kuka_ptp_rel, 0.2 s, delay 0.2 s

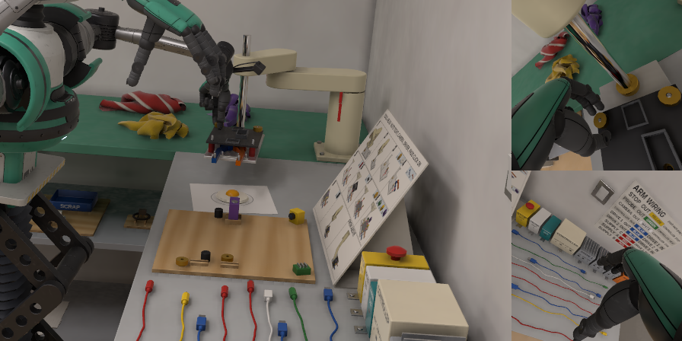R joints 13 98 35 94 98 -95 9, 393 -472 456, 0 0 -100, 100 0 0, 96, tips 15 -12 123, 21 106 124, 4 106 125, -13 107 122, -28 104 102. L joints 109 93 -110 109 -126 101 -65, 366 555 131, 0 1 -100, 17 -99 0, 32, tips 16 -23 124, 24 -70 125, 6 -70 125, -10 -41 62, -21 -39 57. Torso joints 293. Base. Camera 566 -1638 713, -4 95 -31, 99 7 8

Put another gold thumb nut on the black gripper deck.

L: PTP_REL {A1 0.15, A2 0.05, A3 0.31, A4 0.08, A5 0.08, A6 0.38, A7 -0.24}
L: GRIP(35.5)
L: SET_thumb({thumb_x -1.6, thumb_y 3.3, thumb_z 0.0})
L: SET_index({index_x 0.0, index_y -3.2, index_z 0.0})
L: SET_middle({middle_x 0.0, middle_y -3.1, middle_z 0.0})
L: SET_ring({ring_x 0.1, ring_y -1.4, ring_z 2.4})
